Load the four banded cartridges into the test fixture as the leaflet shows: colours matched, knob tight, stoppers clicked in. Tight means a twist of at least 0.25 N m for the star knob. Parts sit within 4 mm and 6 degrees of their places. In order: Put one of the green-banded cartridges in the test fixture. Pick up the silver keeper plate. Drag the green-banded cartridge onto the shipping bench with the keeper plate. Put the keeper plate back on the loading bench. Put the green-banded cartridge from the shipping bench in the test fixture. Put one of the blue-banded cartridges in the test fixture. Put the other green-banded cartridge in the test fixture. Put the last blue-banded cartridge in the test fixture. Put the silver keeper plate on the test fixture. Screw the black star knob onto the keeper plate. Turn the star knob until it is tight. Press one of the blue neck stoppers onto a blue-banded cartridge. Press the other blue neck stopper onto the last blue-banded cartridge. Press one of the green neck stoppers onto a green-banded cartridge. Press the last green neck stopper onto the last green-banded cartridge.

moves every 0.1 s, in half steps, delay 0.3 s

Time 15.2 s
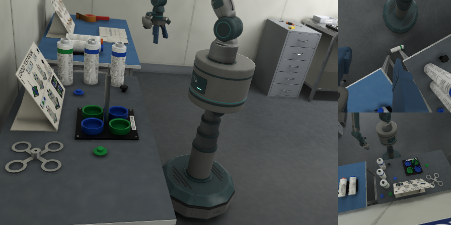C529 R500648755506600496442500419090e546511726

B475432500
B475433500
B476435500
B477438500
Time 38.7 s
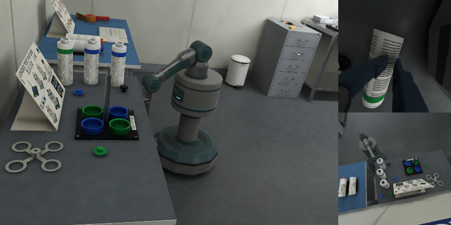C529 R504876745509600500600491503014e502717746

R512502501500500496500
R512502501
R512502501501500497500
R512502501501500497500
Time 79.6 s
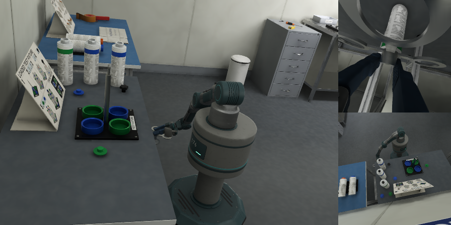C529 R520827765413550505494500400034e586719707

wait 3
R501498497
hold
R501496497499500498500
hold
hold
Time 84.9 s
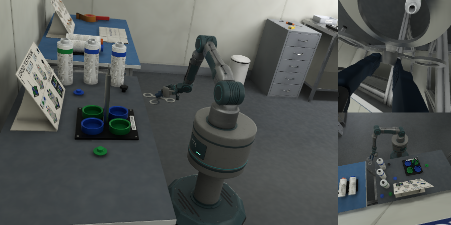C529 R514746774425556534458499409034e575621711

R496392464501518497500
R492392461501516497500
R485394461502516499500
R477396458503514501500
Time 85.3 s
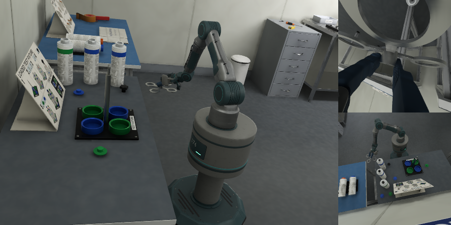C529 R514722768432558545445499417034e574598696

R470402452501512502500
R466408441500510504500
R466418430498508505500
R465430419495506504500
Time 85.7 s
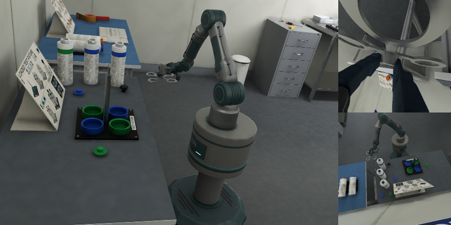C529 R510701759438558553435500424034e574582677

R465438410494506505500
R468448402494504505500
R472458398492502506500
R475470394489500505500
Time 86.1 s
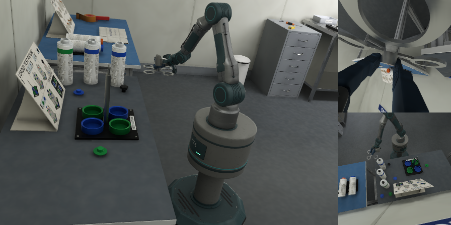C529 R502684743439557556430496428034e576571658

R478476393487498504500
R481482389487498504500
R487486386487498504500
R488490385487496504500
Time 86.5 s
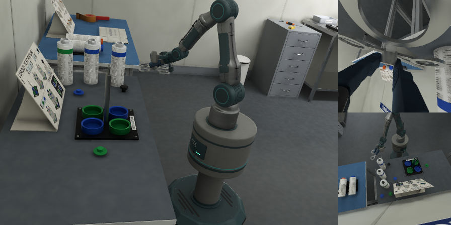C529 R496677721439558553429489431034e580566643

R487492386488494503500
R482492386488492503500
R478492386491492504500
R468490389495490504500
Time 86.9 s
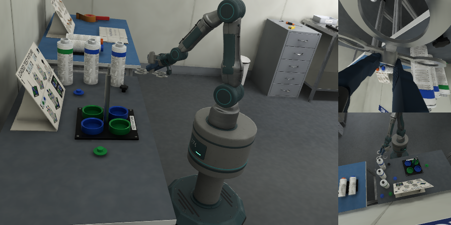C529 R493675697436561547430480431034e586563633

R455488395500488504500
R438488406509488505500
R424488417518488505500
R417498427527490500500
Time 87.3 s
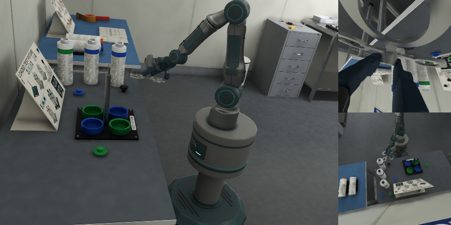C529 R487674673432562540434474429034e589562627

R420512432531492496500
R437536440529496495500
R457554450524498495500
R481554469516498497500
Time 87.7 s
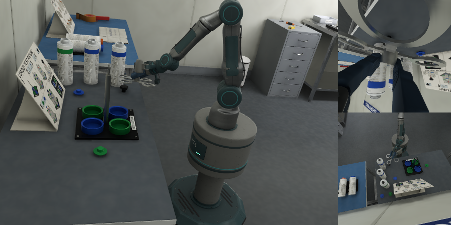C529 R471673656429555544440486422034e573565623

R495542485
R504522494
R504506494
hold
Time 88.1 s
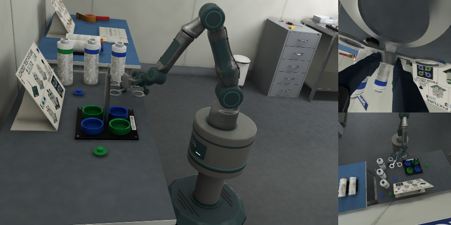C529 R462685647431551552440500420034e557572618

hold
hold
hold
hold
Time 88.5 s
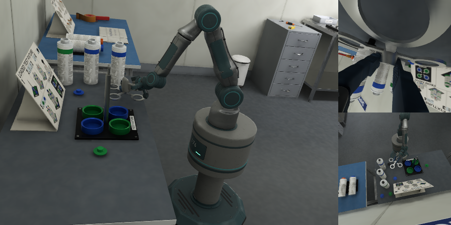C529 R462687646431551551440499420034e556573618

R504496500
hold
R504496500
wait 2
R503508501
R503518501
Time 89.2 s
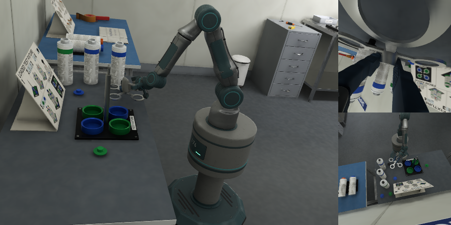C529 R462687647431551551440499420034e556573618

R504524498
R504524498
R504526500
R503526501
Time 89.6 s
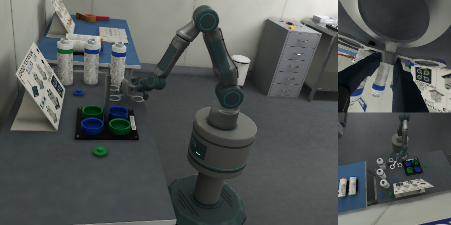C529 R462690647431551551440499420034e552575618

R502518499
R502512499
R504508498
R504506498500500500518
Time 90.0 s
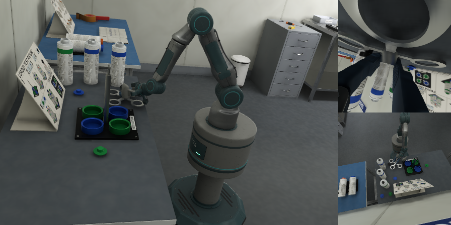C529 R462696647431551551440499420034e547578617

R502500499
hold
hold
hold
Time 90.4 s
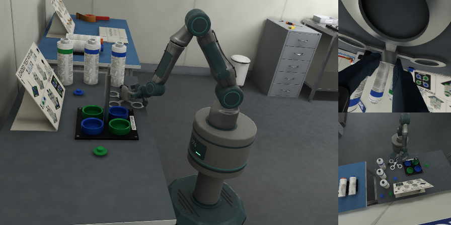C529 R462698647431551551440499420052e546579617

hold
R502482495
R503462492502500499514
R506444495500500500500
R508436507498500501500
R516440541493502504500
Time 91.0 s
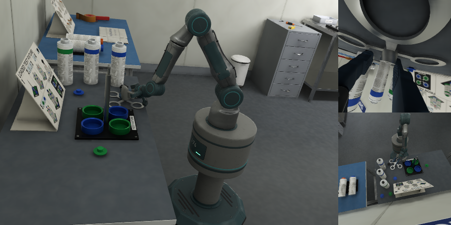C529 R462696646431551551440500420052e549577617

R523452578487506506500
R535470599483508506500
R544486603484508503500
R552496601486510503500
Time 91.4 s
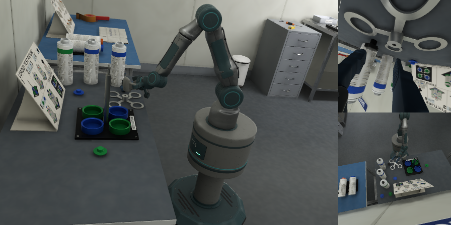C529 R465684652430551550440496420066e561570622

R559504598487510500500
R565512595487510497500
R566520594490510494500
R565530591494510492500
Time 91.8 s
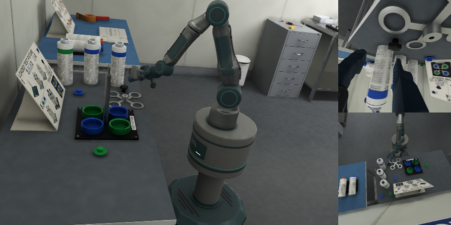C529 R474682674432556548435485425066e570567632

R564536589496508491500
R565542586497504488500
R564546585497502488500
R562554581498502487500
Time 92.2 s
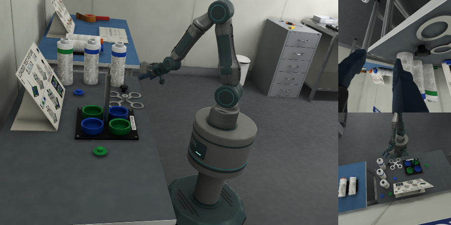C529 R488687694438562548430483430066e572567640

R559558580498500487500
R556564577497498486500
R552570575496498487500
R542574573497498488500
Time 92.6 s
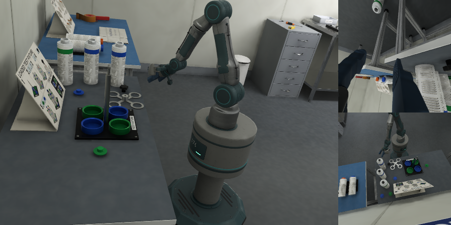C529 R501698712443568546428488431066e570572654

R537578571497498490500
R529584568496498491500
R522588567496498493500
R513592563497496495500
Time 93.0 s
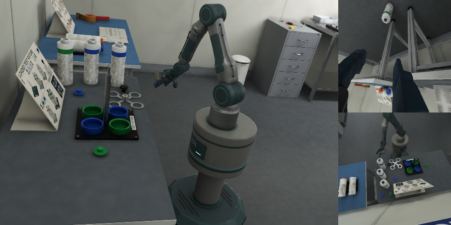C529 R511714728449575543429492430066e567581672

R506594557497496495500
R499596552497498495500
R495598549500498496500
R491602545501496497500
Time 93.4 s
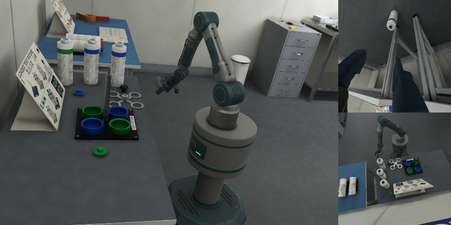C529 R515735742451578539431493428066e563598690

R489604541501494497500
R488604535501494497500
R485604532502494499500
R477604527504492498500
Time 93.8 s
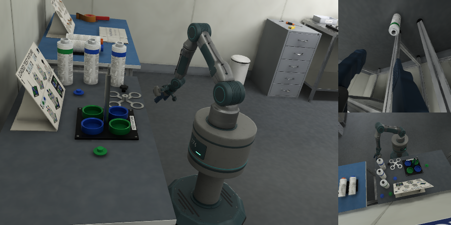C529 R513757753453580536433494426066e559618703

R471604523506490499500
R464602518506490499500
R461602515505490502500
R458602514505490502500
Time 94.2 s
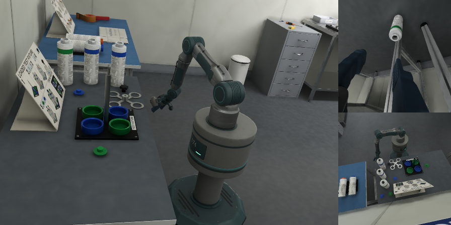C529 R510780760452581534438496422066e555642710

R460602513505492502500
R461598512504494500500
R465592510
R473570509503498501500
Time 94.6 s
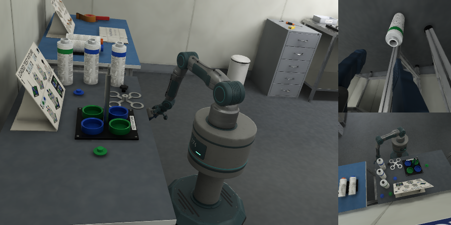C529 R502803764449580533444498417066e552667711

R483544506
R490518503
R496504500503502501500
hold
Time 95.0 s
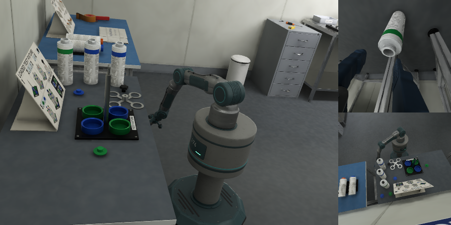C529 R496821766449580532446500416066e551687707

hold
hold
hold
hold
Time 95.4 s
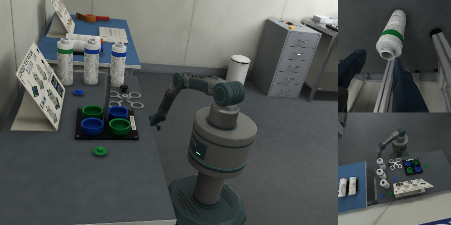C529 R495823766449579534445500416066e551688707

R497496499
hold
hold
hold
R494506501
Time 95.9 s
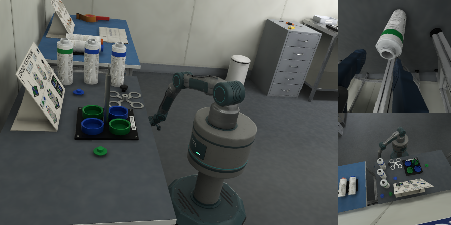C529 R494823766449579534445500416066e551688707

R487514504
R484520508
R484520512
R484520512
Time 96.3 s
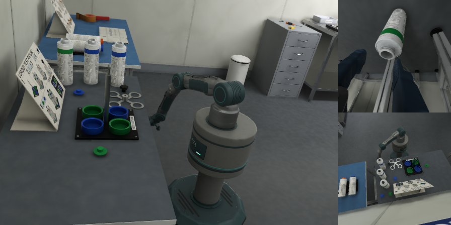C529 R493825767449579534446500416066e550691706

R487518511499500503500
R493512508
R498504505
hold
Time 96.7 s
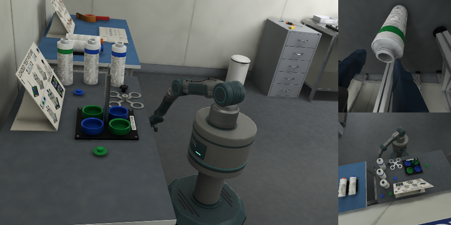C529 R489830769448579533446500416066e551701702

R502498499
R502496499502500499460
R502496499502500499460
R501494497500500500460
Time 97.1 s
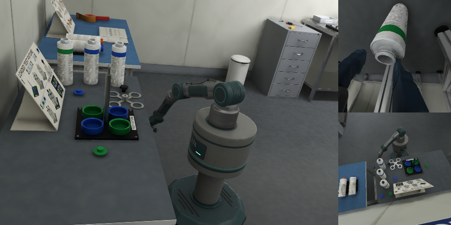C529 R489831770448579533446499416066e552703702

R501496497500500500460
R501496497500500500490
R502496499501500502490
R502496499501500502490
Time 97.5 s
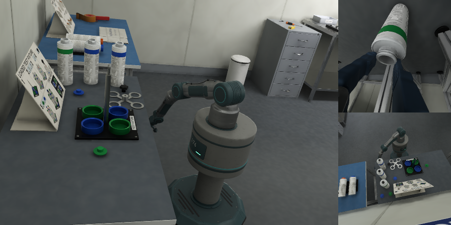C529 R489831770449579533446500416044e552703702

hold
hold
hold
hold
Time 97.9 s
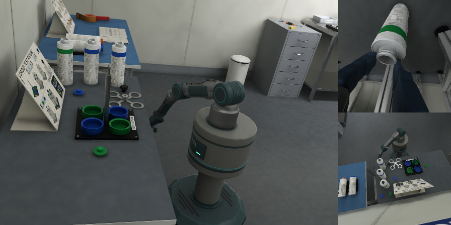C529 R489831770448579533446500416044e552703702

R501494497
R501488497e501496497
R500476500500500500500e501486497
R500464500e500474500
R502456499e500464500
R503448496e498454501
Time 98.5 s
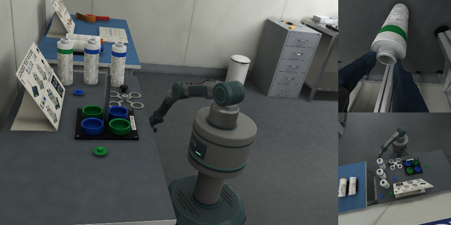C529 R489830770448579533446500416044e552702701

R504440498e497444504
R504438498e496440506
R503446496e499450503
R501452497e499460498
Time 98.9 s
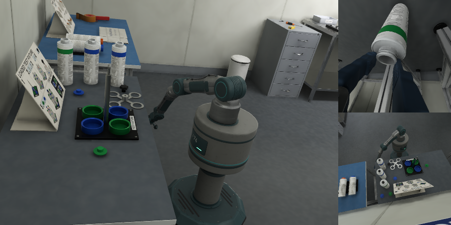C529 R488821770448579533446500416044e552691702

R501454497e501462497
R502452499e500460500
R502454499e500462500
R504456498e500464500
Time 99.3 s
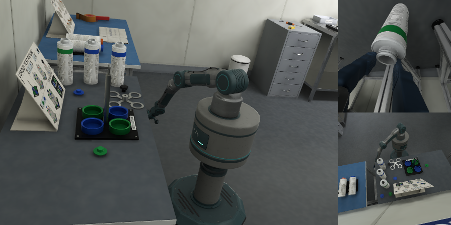C529 R489811770448579533446500416044e552681702

R501456497e501464497
R501452497e499460498
R503454496e501462497
R504450498e500456500
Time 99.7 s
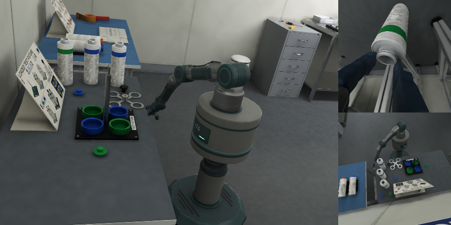C529 R489802770448579533446500416044e552672703

R504452498e500460500
R502452499e500460500
R501456497e501464497
R501454497e501464497
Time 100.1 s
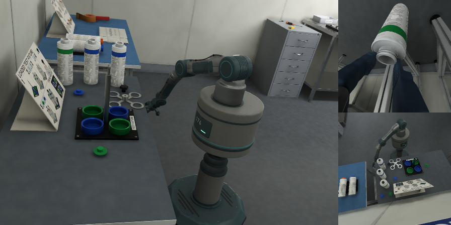C529 R489793770448579533446500416044e552663703

R503452496e501462497
R504448498e500456500
R504450498e500456500
R502452499e500460500
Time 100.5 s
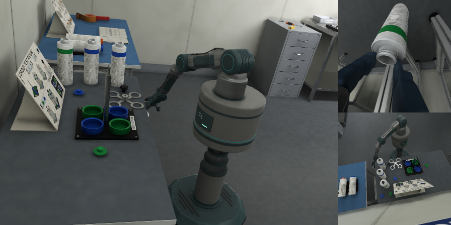C529 R488784770448579533446500416044e552654702

R501456497e501466497
R501458497e502470495
R503464496e505478493
R504472498e503488496
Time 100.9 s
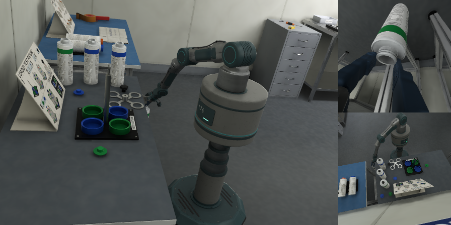C529 R489775770448579533446500416044e552645702

R504482498e502494499
hold
R501492497
hold
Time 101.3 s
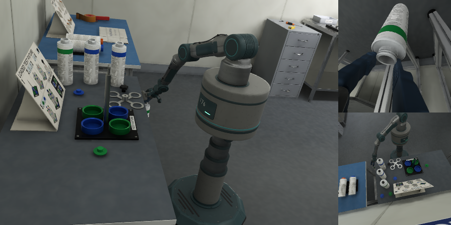C529 R489769770448579533446500416044e552641702

hold
hold
R520474495502502499500
R536450491
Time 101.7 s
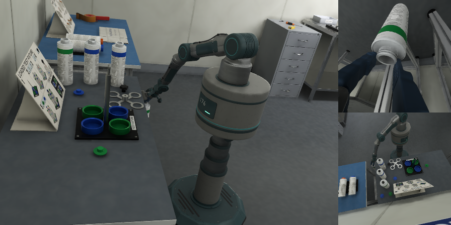C529 R488769770448579533446500416044e552641702

R553420485500504500500
R564400475497506499500
R564384471499506498500
R560380468499506498500
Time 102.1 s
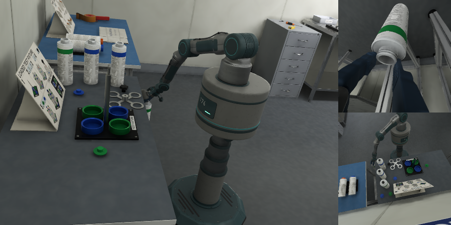C529 R493763770449578535444500417044e552626707

R550376466500510500500
R544374463500512500500
R537374462500516500500
R530372461500520500500
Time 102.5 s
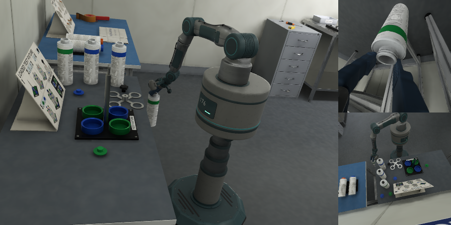C529 R506739764451579537440500420044e553595712

R524372457500522500500
R518370455500522500500
R513372454500520500500
R508372454500516500500
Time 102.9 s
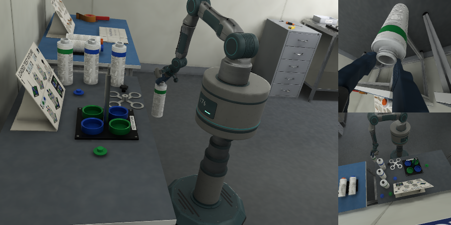C529 R513712756457579544430501429044e553566705

R503372452501510502500
R499372449501504502500
R498372445502498499500
R494374443502494499500
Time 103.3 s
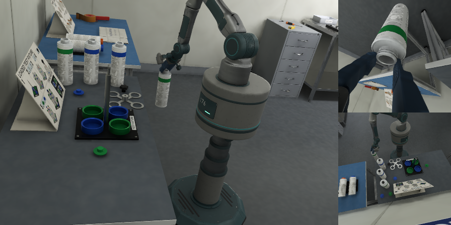C529 R516686746463579549421501439044e555541690

R492376439501492502500
R490380434501488502500
R484384427501486502500
R480388423500486500500
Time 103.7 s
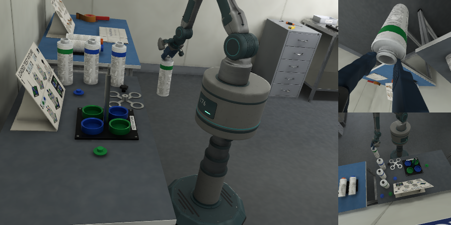C529 R515660734463579548422501438044e564519671

R476396414500482500500
R469404406503478501500
R462420396503476501500
R454434389501474502500
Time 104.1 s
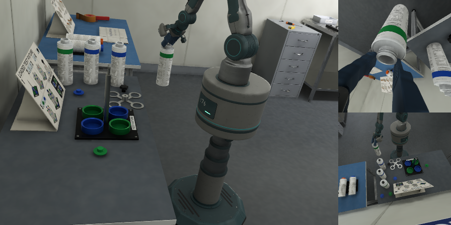C529 R511636719458579544428501431044e577505649

R446452382500470500500
R441464375500468500500
R436472373500468500500
R431478373500466500500
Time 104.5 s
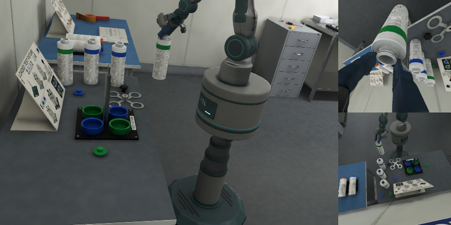C529 R503621697451579537441501419044e587500634

R428482375500466500500
R426486376501468502500
R422488378501468502500
R421492380500470500500
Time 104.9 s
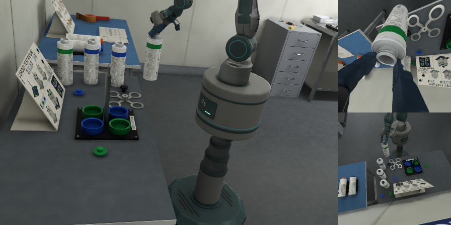C529 R489617672444579524461501408044e587500629

R418496382500472500500
R417500385499474503500
R419502386499474503500
R421500385500476500500
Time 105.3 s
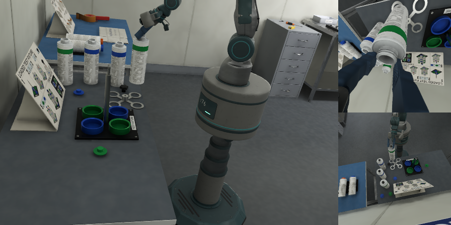C529 R472615648440579512482501402044e578502627

R423500384500476500500
R425500383499478503500
R431502382499478503500
R437504380500480500500
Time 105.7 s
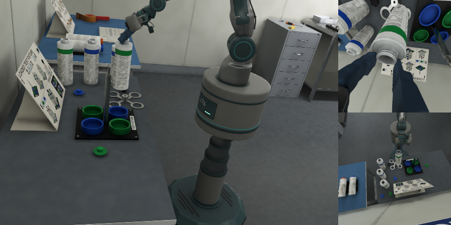C529 R454616624439579501499501400044e565506622

R441512380500482500500
R450520389499482503500
R466530421499486503500
R483534457
